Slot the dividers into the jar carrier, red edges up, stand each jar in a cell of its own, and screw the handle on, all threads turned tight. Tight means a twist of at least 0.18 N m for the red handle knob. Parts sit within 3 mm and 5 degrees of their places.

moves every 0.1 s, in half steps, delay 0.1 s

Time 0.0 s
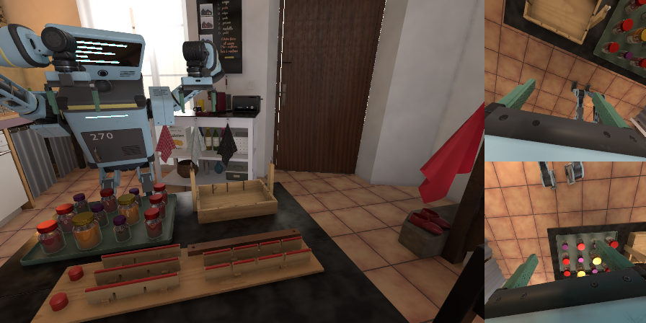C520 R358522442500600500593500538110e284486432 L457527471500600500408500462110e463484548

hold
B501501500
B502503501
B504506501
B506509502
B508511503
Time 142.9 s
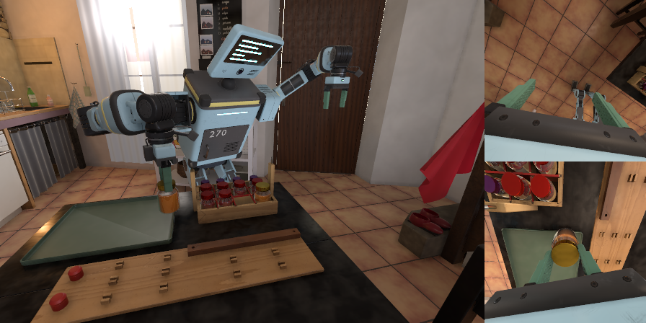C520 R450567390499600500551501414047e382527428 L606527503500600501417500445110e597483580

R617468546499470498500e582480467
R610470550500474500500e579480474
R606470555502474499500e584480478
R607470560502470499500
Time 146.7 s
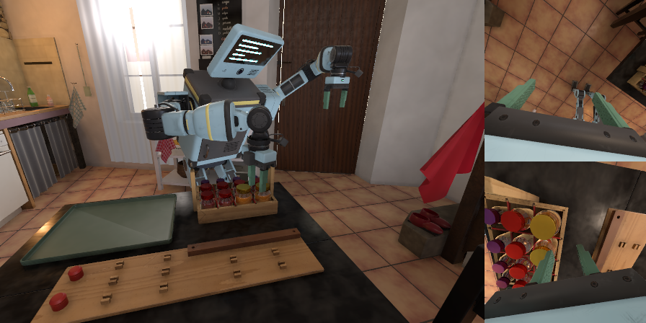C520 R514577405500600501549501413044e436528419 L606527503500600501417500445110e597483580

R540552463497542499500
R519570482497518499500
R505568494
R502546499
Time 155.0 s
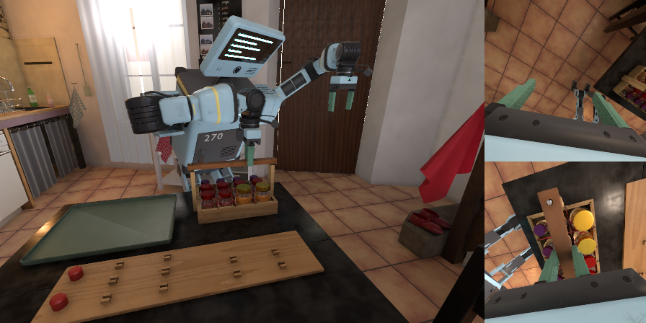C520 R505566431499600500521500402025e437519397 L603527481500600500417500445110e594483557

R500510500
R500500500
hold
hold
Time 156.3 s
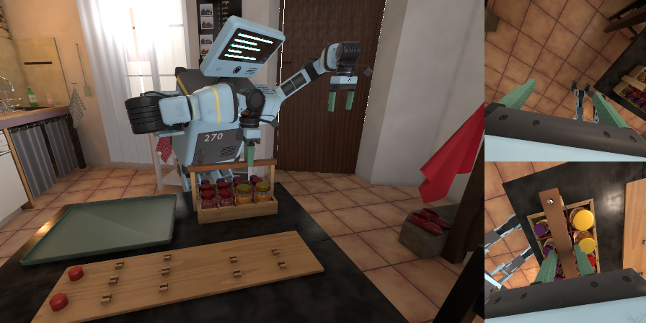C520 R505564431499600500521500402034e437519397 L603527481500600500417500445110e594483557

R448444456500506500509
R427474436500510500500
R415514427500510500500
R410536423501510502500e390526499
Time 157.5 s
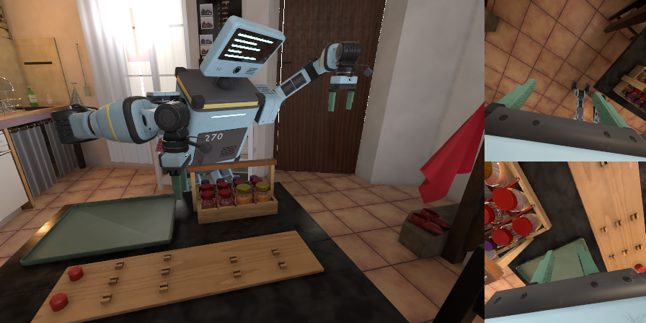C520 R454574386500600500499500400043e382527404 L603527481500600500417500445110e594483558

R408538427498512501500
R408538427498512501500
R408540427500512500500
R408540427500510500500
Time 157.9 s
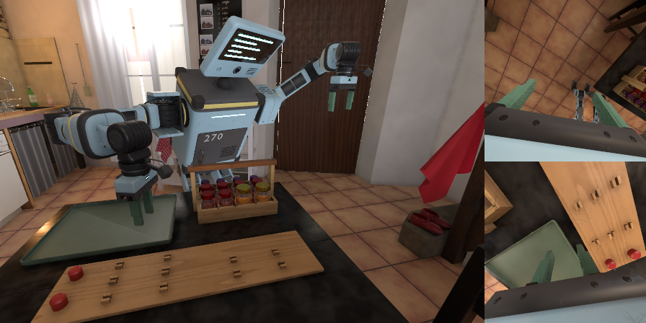C520 R434583370500600501490501400043e370529411 L603527481500600500417500445110e594483558

R408540427498510501500
R411538431498512501500
R413536431498512501500
R430530444498508501500
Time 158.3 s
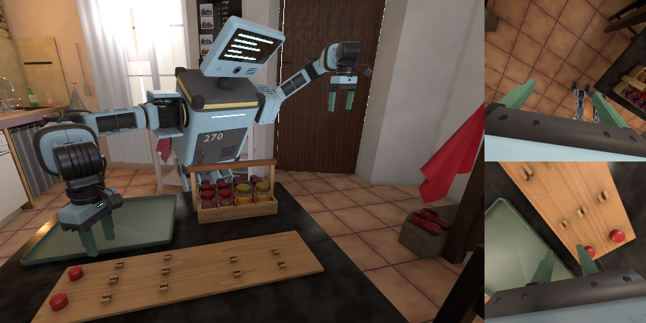C520 R414591354500600501482501402043e367531414 L603527481500600500417500445110e594483558

R453520460498506501500
R475510478
hold
R502500499
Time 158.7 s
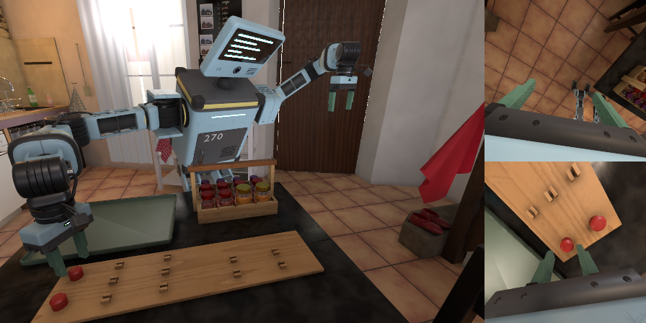C520 R405595346499600501478500402043e368533413 L603527481500600500417500445110e594483558

hold
hold
hold
R504510495499500498500
R509520492
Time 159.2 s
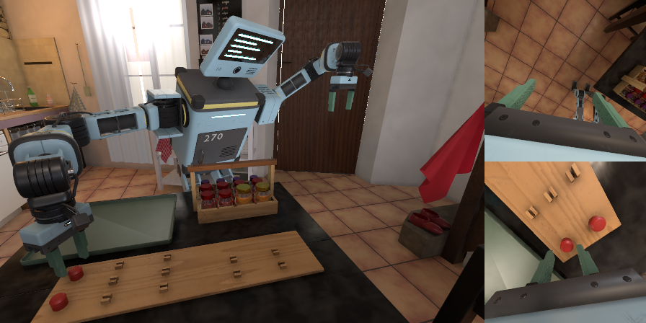C520 R405595346499600500478500402043e368533413 L603527481500600500417500445110e594483557

R507528493
R502528496500500500460e507500495
R498516501500500500460
R500504500500500500460
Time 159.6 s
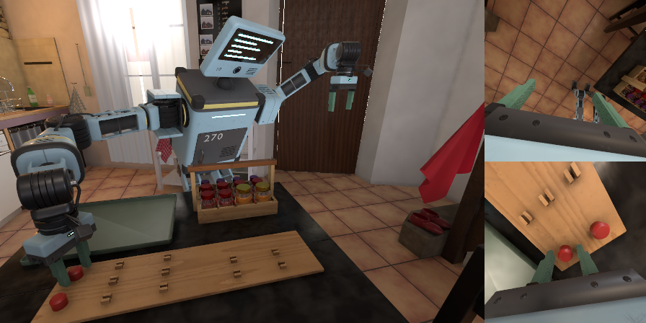C520 R406601345500600500478500402035e370534411 L603527481500600501417500445110e594483557

R500500500500500500472
R501498502
R506480505
R516460513500494500500
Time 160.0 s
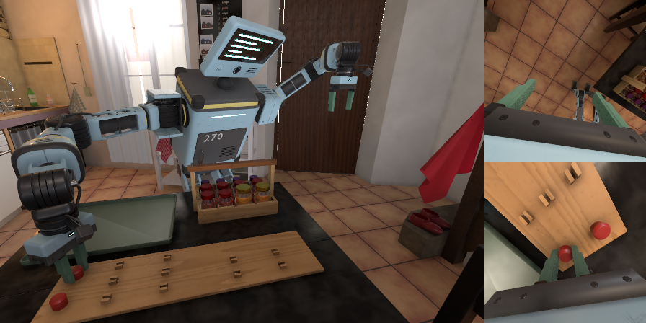C520 R407601345500600500478500402025e370533411 L603527481500600501417500445110e594483557

R544458535500472500500
R571464558502450499500
R586466572502440499500
R592466577502438499500
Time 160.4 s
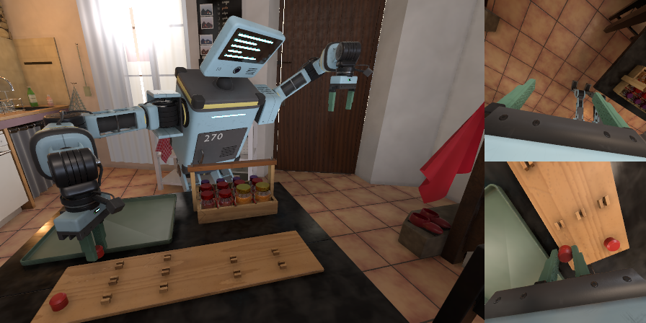C520 R418592354500600500504500400025e368532413 L603527481500600500417500445110e594483557

R592466577502438499500
R594466576502438499500e520488484
R594466576502440499500
R595464578503438501500
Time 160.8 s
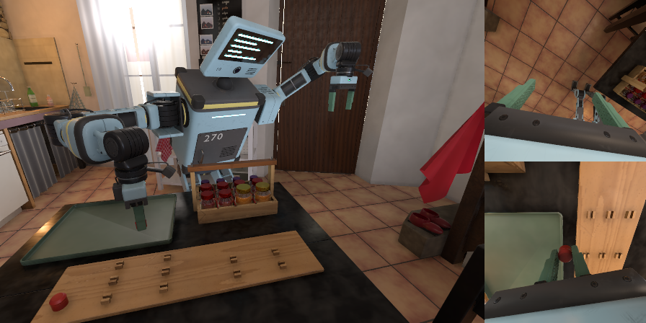C520 R438584372500600499549499413025e370530411 L603527481500600501417500445110e594483557

R592466577503440501500
R594466576502440499500
R595466573502440499500
R596466572502440499500e580484464
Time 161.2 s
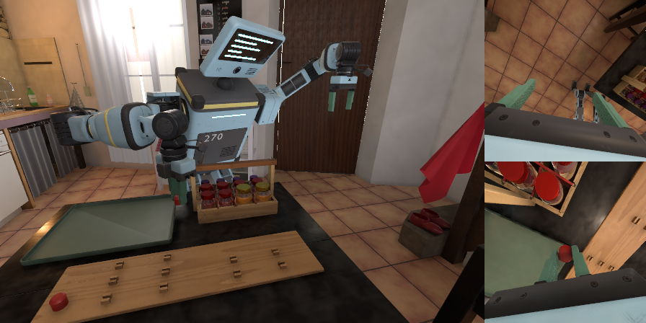C520 R458577389500600500583500444025e380529405 L603527481500600501417500445110e594483557

R598466568502440499500e587476467
R600466567502438499500
R600466564500440500500
R600466564500440500500
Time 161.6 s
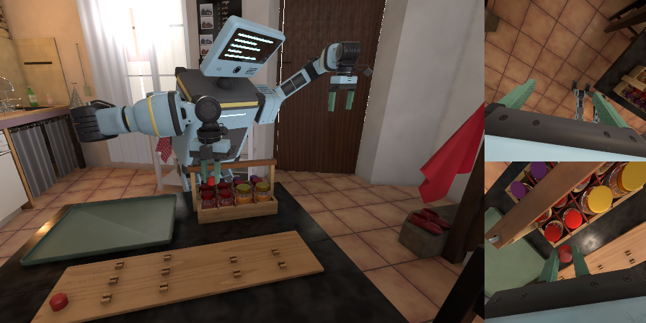C520 R479569404500600500599500488025e400524397 L603527481500600501417500445110e594483557

R600466564502440499500
R602466566502440499500e615478501
R602466566499440498500e612472510
R600466564499440498500
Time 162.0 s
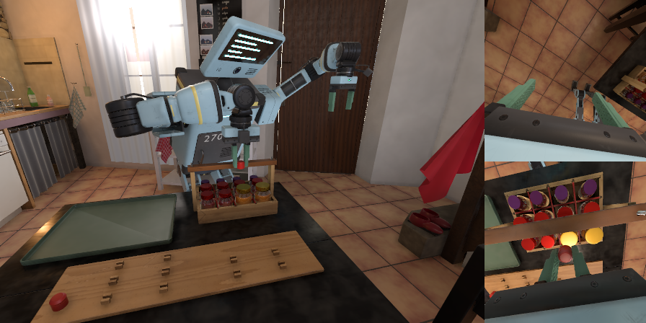C520 R501562419500600500594500533025e425521395 L603527481500600501417500445110e594483557

R599466563502440499500
R593470560502444499500
R573476546499456498500
R549482532499470498500
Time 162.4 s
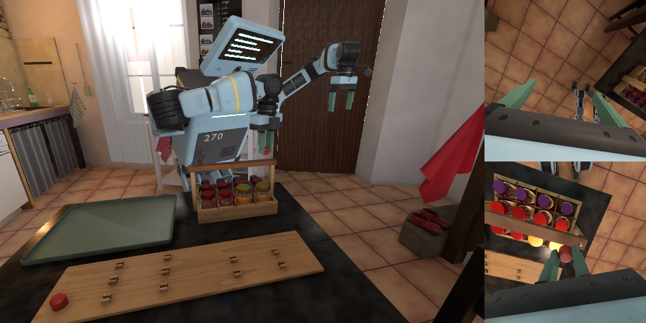C520 R521555432500600500572500570025e450516402 L603527481500600501417500445110e594483557

R523492516502486499500
R508498504502496499500
hold
hold
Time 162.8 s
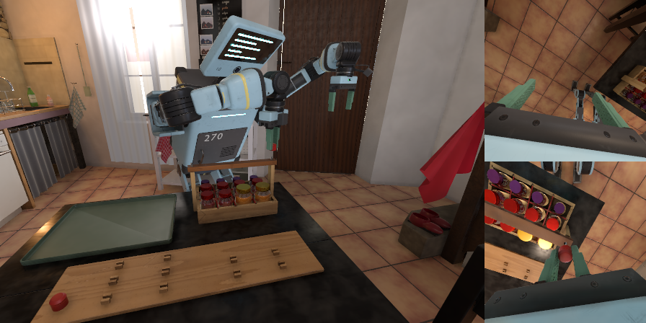C520 R526553435500600501564499577025e457515405 L603527481500600501417500445110e594483557

R498512501 Le499510498
R499524503e496504498
R501524502e497496499
R500516500500498500500e494492499
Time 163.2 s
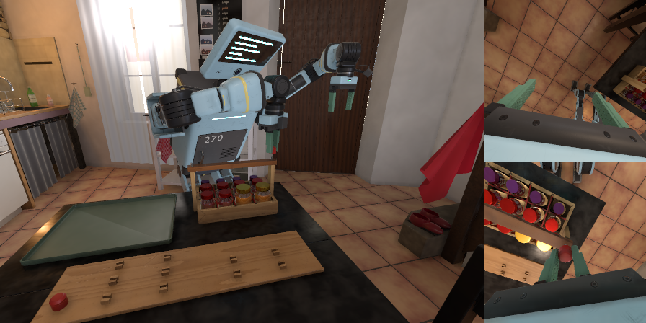C520 R526556436500600500564500577025e457516405 L603527481500600500417500445110e594484557

R500516500500484500500e496502498
R500510500500470500500e499506498
R500506500500466500500
R500504500500464500500
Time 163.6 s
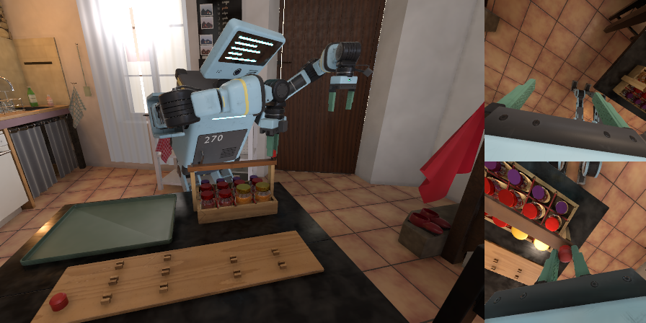C520 R526559436500600500552499585025e457516405 L603527481500600500417500445110e594484557

R500504500500462500500
R500504500500462500500
R500504500500464500500
R500506500500464500500
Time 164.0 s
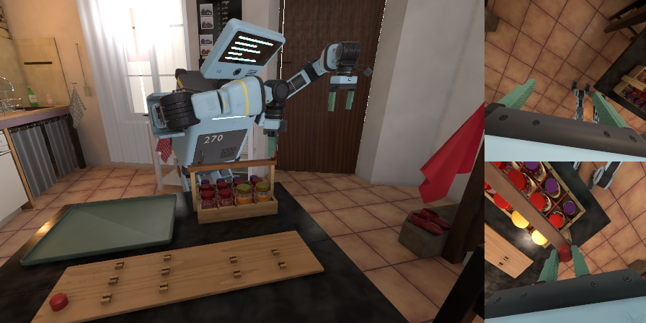C520 R526559436500600500526500596025e457517404 L603526481500600500417500445110e594484557

R500504500500464500500
R500502500500466500500
R500500500500480500500
R500500500500494500500
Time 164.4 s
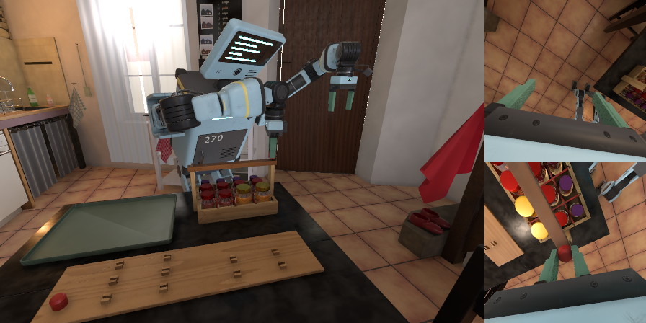C520 R526560436500600500501500600025e457519404 L603527481500600500417500445110e594484557

hold
hold
R500504500
R500508500
R500510500
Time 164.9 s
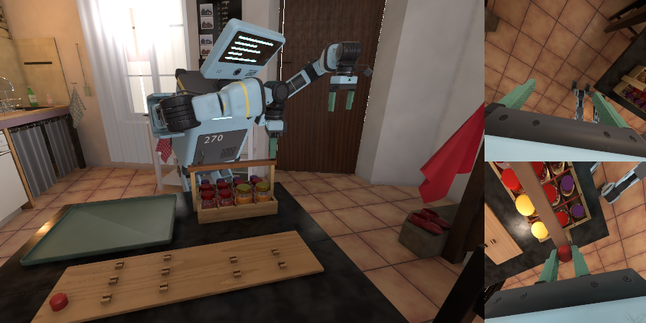C520 R526561436500600500500500600025e457519404 L603527481500600500417500445110e594484557

R502510499
R502500499
hold
hold
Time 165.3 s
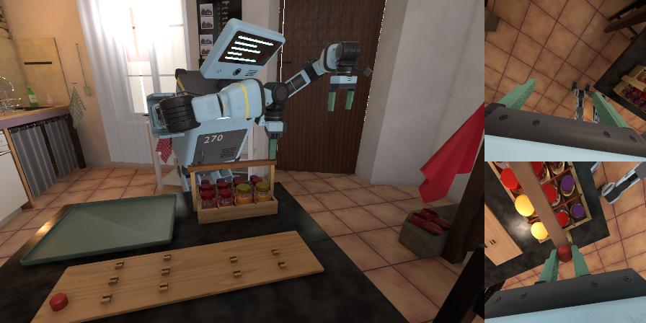C520 R526561436500600500500500600025e457519404 L603526481500600500417500445110e594484557

hold
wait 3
R503502501500508500500
R502502499500546500500
R502502499500588500500
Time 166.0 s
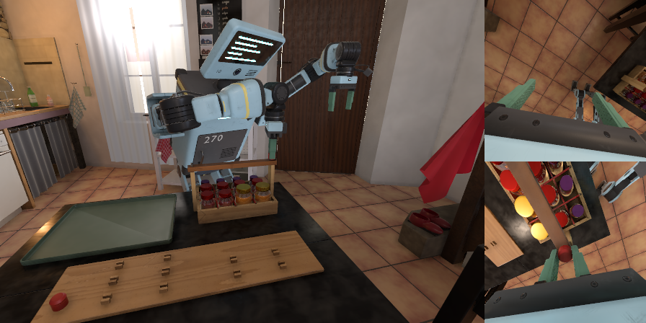C520 R526561436500600500507500600025e457519404 L603526481500600500417500445110e594484557

R502502499499608498500
R502502499499610498500
R502502499500610500500e498482504
R502502499500612500500
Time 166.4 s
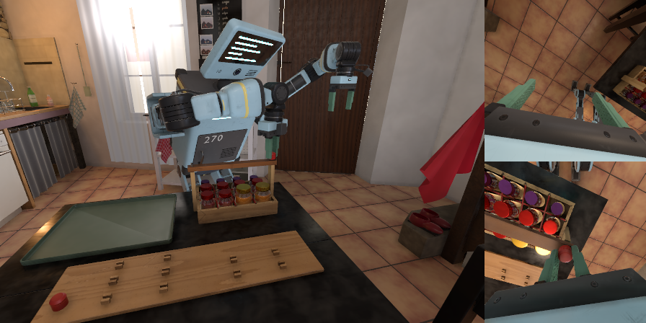C520 R526561436500600500576499565025e456518404 L603526481500600500417500445110e594484557

R502500499498610501500
R501500497498610501500
R501500497497610499500
R501500497498610501500
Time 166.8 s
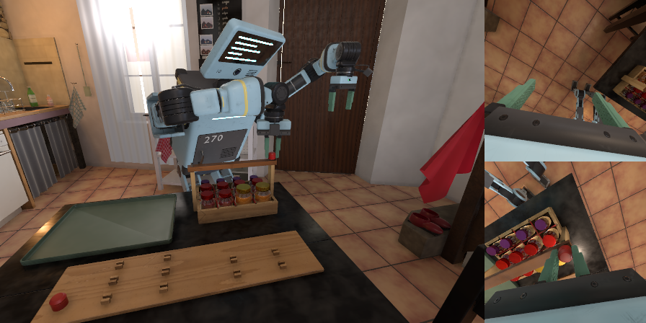C520 R526561436500600501599500488025e456515405 L603527481500600500417500445110e594484557

R501500497500610500500e498478504
R501500497497610499500
R501500497498610501500
R501500497500608500500
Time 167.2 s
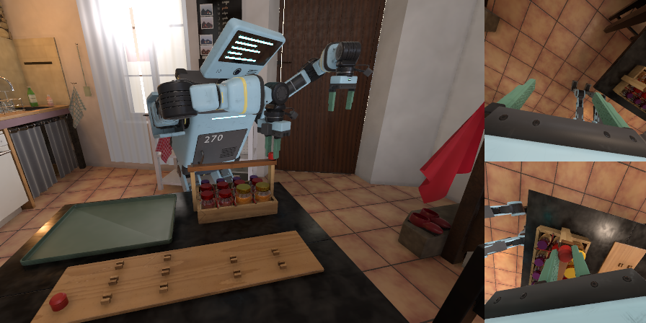C520 R526561436500600500558500418025e456511405 L603526481500600500417500445110e594484557

R501500497499608498500
R501500497497610499500
R501498497498610501500e497476507
R501498497498612501500
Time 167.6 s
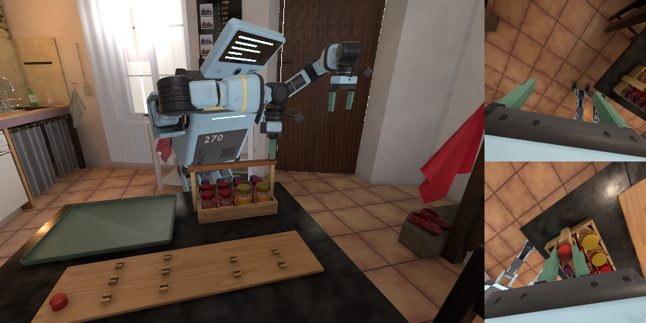C520 R526562436500600501479501402025e455508406 L603527481500600500417500445110e594484557

R501498497497610499500
R501498497497608499500
R501498497498608501500e497472509
R501498497498610501500
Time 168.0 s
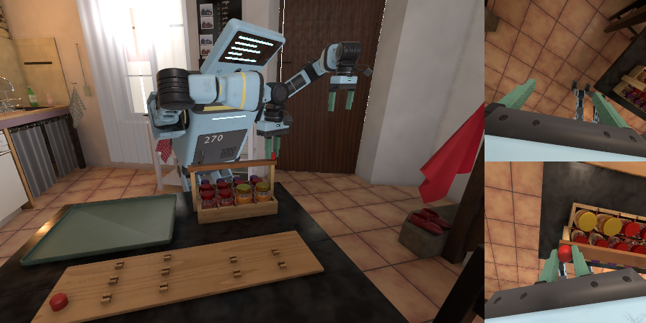C520 R526562436500600501413501450025e454504407 L603526481500600500417500445110e594484557

R502498499498610501500
R502498499498610501500
R502496499498610501500
R502496499498602501500e501468516
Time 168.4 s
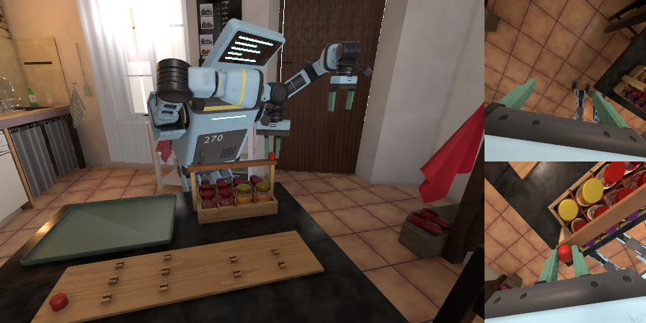C520 R526562436500600501405500530025e454498409 L603526481500600500417500445110e594484557

R503496498500564500500
R503496498500522500500
hold
hold
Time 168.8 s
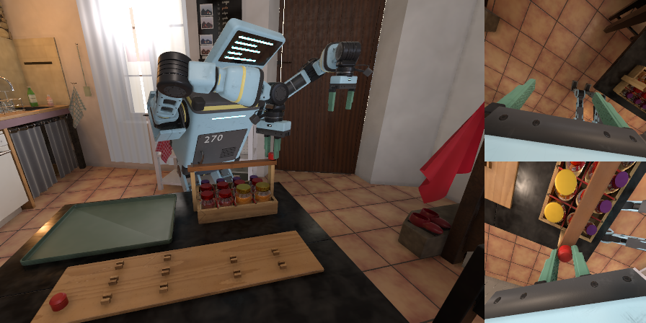C520 R526562436500600500423500564025e454494411 L603526481500600500417500445110e594484557

R500500500500500500500
hold
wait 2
R502500499500498500511
hold
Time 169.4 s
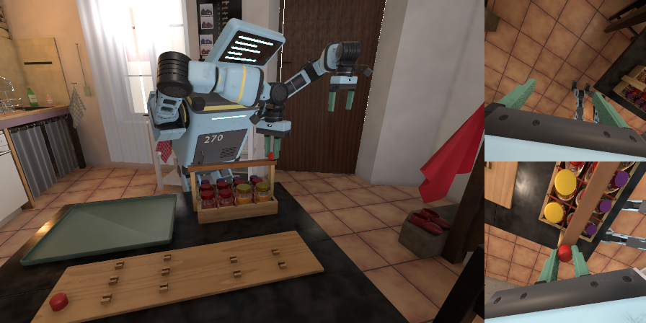C520 R526562436500600500423500564026e454494411 L603527481500600500417500445110e594484557

hold
hold
R498492501
R498468497
R487452485
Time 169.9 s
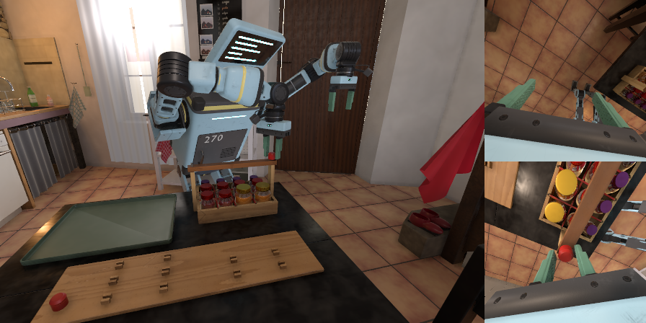C520 R526561436500600500423500564036e454494411 L603527481500600500417500445110e594484557

R458456461500494500500
R431478439500490500507
R418506423500488500500
R413528419500488500500
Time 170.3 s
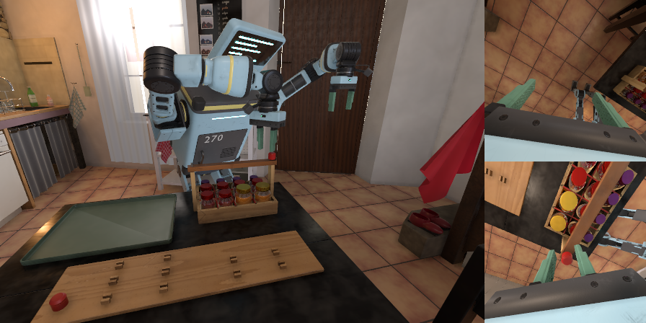C520 R518553428500600500421500561040e443492408 L603527481500600500417500445110e594484557

R412534422501488502500
R412536422499486503500e408528479
R411534421498486501500e410528487
R412534422500488500500e414532492
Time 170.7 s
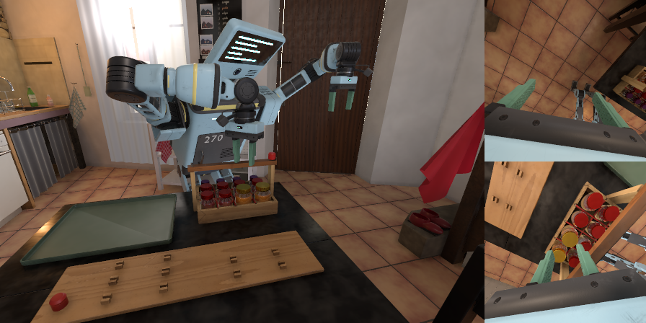C520 R499560410500600500415500553043e423498401 L603527481500600500417500445110e594484557

R411536421501488502500
R414534421500488500500
R414534421498488501500
R411534421498488501500
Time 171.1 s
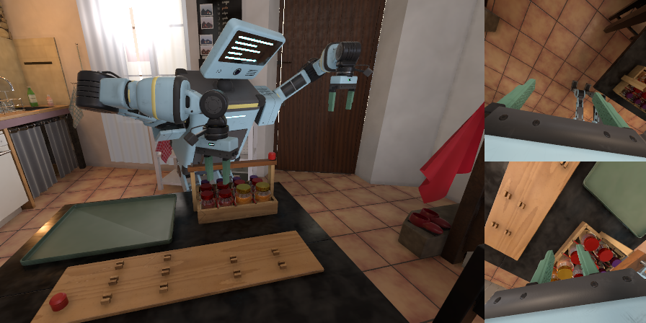C520 R480567393501600500410500544043e403506400 L603527481500600500417500445110e594484557

R412534422500486500500e436530513
R412532422500486500500e444526514
R412532422499488503500e456522514
R412534422499488503500
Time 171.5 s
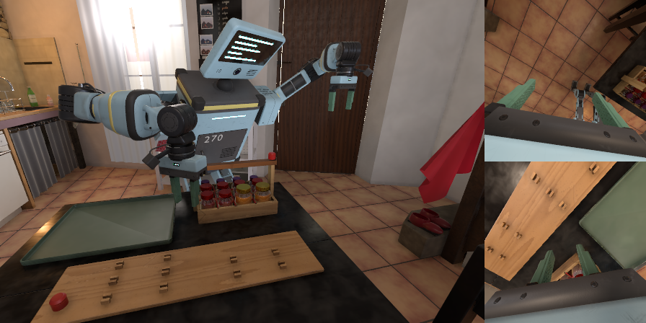C520 R461574375501600500406501535043e389513402 L603526481500600500417500445110e594484557

R415534423500488500500
R412534422500488500500
R412534422498486501500
R412534422497486499500e491516501
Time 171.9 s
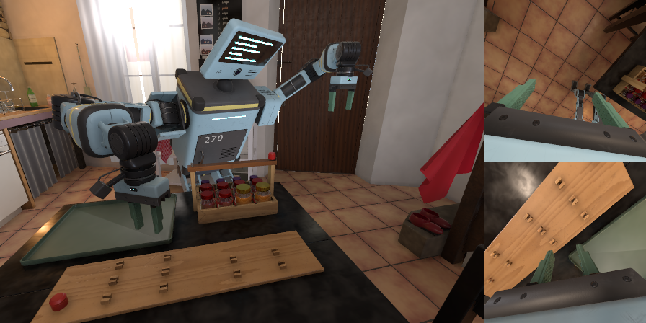C520 R442582358500600501404500526043e382519404 L603526481500600500417500445110e594484557

R414532421497488499500e502512496
R414532421498488501500e513514491
R419532425498486501500e524516486
R427528434498488501500
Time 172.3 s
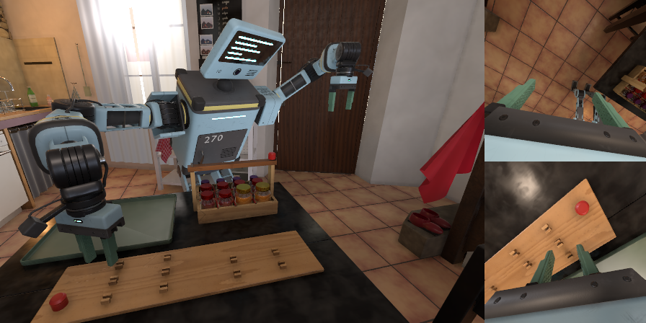C520 R423589340500600500401500517043e382523404 L603527481500600500417500445110e594484557

R445520448498492501500
R467512467498494501500
R487504485
hold
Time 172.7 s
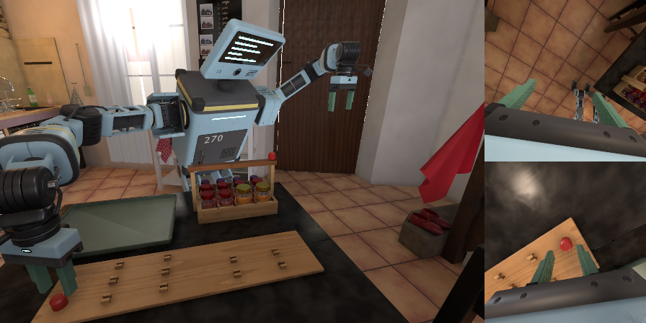C520 R411595328500600500400500510043e388526401 L603526481500600500417500445110e594484557

R502500499499500498500
hold
hold
R502512499
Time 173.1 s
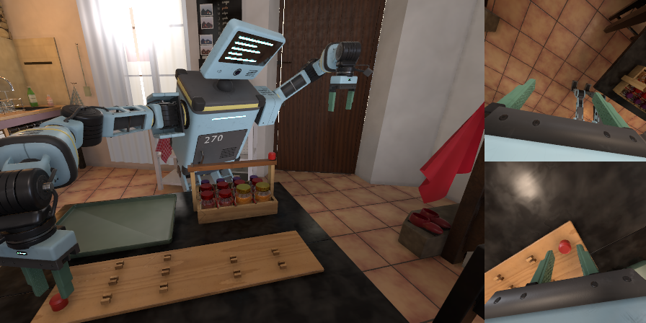C520 R410595328500600500400500509043e388527401 L603527481500600500417500445110e594484557

R502526499
R502534499501500502500
R500530500501500502460
R500518500500500500460
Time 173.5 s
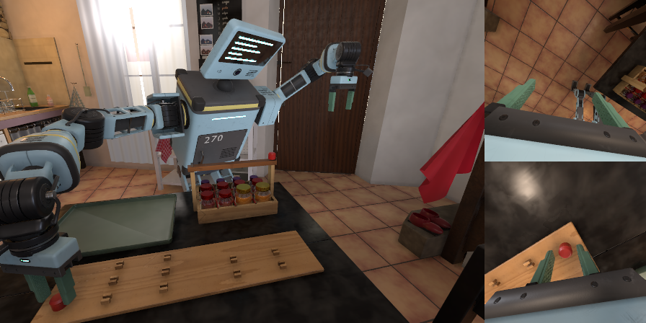C520 R410599328500600500400500509043e390529400 L603527481500600500417500445110e594484557

R500504500499500498460
hold
R500498500
R503480505
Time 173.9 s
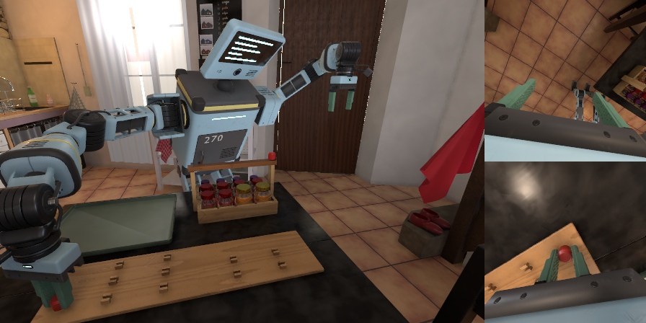C520 R410601328500600500400500509025e390530400 L603527481500600500417500445110e594484557

R509460516500494500500
R518456536501460502500
R529464556503424501500
R538468569502406499500
